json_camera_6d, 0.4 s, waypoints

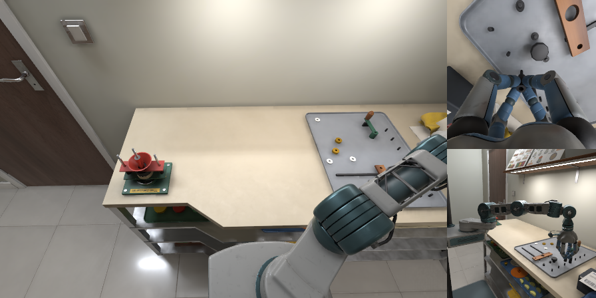R 760 47 807, 5 56 83, -25 -80 55, 11, tips 0 -16 156, 15 0 157, 0 14 156, -15 0 157. Base. Head -3 52. Camera 732, 0 -62 -78
{"arm": {"position": [0.760, 0.047, 0.807], "rotation": [-0.967, 0.232, -0.100, -0.248, -0.796, 0.553], "gripper": 0.011, "thumb": [0.000, -0.016, 0.156], "index": [0.015, 0.000, 0.157], "middle": [0.000, 0.014, 0.156], "ring": [-0.015, 0.000, 0.157]}, "base": [0.000, 0.000, 0.000], "head": [-0.050, 0.899]}

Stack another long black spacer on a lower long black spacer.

{"arm": {"position": [0.711, 0.011, 0.759], "rotation": [-0.961, 0.251, -0.115, -0.273, -0.789, 0.550], "gripper": 0.000, "thumb": [0.000, -0.008, 0.152], "index": [-0.002, 0.000, 0.147], "middle": [0.000, -0.001, 0.148], "ring": [0.002, 0.000, 0.147]}, "base": [0.000, 0.000, 0.000], "head": [-0.049, 0.900]}
